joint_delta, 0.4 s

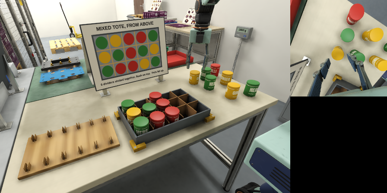R joints 6 46 -11 77 9 58 26, 607 -132 113, -1 1 -100, -71 -71 0, 68. Torso joints 375. Base. Camera -17 454 436, 77 -35 -53, -43 -90 -4

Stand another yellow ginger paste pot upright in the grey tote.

R506507500488501501496499 B500500500
